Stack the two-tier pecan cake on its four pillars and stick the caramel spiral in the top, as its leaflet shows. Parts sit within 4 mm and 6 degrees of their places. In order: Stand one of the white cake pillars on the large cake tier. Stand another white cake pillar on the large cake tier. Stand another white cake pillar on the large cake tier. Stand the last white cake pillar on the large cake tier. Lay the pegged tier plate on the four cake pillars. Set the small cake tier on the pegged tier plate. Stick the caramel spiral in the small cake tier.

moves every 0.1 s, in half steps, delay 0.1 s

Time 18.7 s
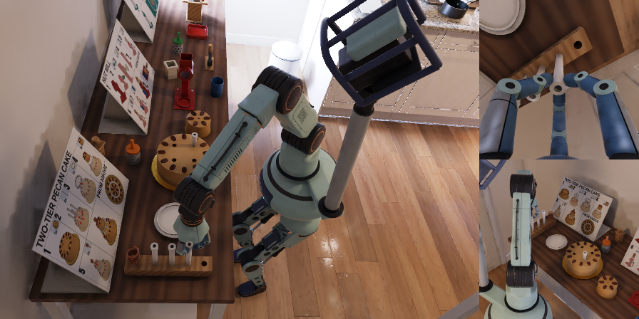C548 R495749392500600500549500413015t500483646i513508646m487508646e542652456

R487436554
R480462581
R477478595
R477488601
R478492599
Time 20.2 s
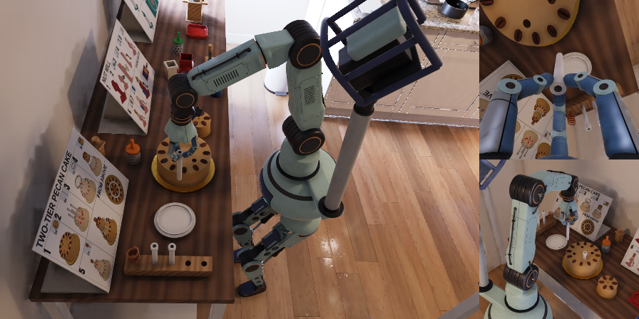C548 R479730463500600499549499413015t500483646i513508645m487508646e557638488

R476492599
R476492599
R476492597
R478496586
R482502569502500499500
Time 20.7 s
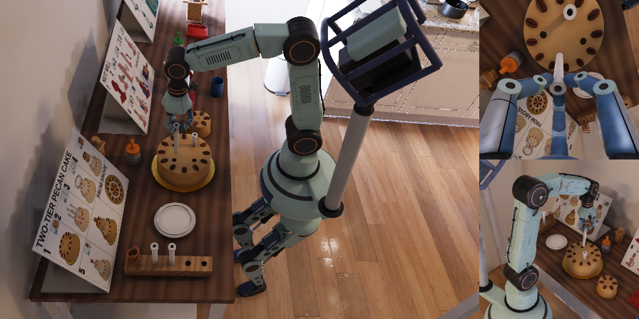C548 R473728491500600499549499413015t500483646i513507645m487507646e556638492

R487510550
R494516528
R498510511
hold
hold
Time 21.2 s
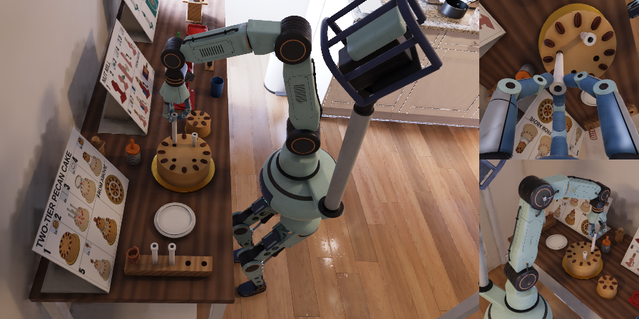C548 R470730503500600500549500413015t500483646i513507645m487507646e552639494

hold
R499510498
R499518498
R500518500
R500514500
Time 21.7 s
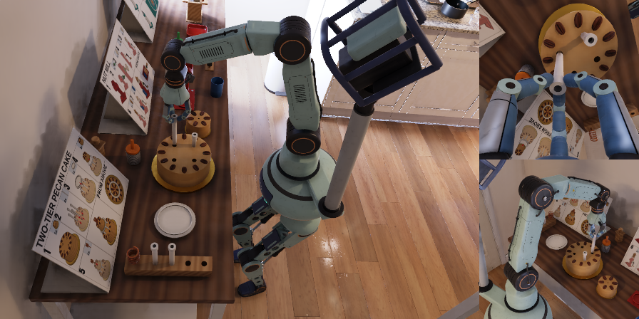C548 R470732502500600500549500413015t500483646i513507645m487507646e551639494

R500514500
R501518497
R503526497i488491493m512489492
R503536497
R501546497
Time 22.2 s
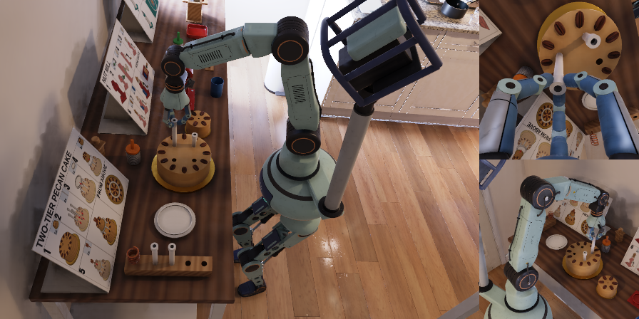C548 R470737502500600500549500413015t500483646i513507645m487507646e550640494

R501552497
R502552499
R502548499
R500534500
R500522500
